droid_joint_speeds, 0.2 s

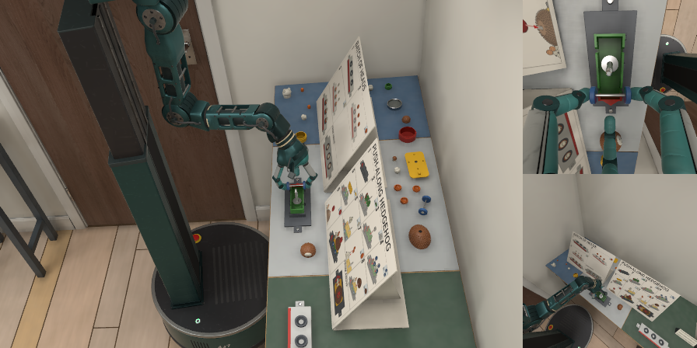R joints 22 -12 110 -12 -59 -161, 352 -132 60, 2 0 -100, -79 62 -2, 55, tips 0 -39 152, 35 20 152, -25 14 150. Torso joints 814. Base. Camera 297 -1343 1417, -3 68 -73, 99 -10 -12

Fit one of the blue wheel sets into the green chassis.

[0.01, -0.04, -0.11, -0.02, 0.20, 0.07, 0.73, 0.000, 0.000, 0.000, 0.000, 0.000, 0.000, 0.000, 0.000, 0.000, 0.000, 0.000, 0.000, 0.00]
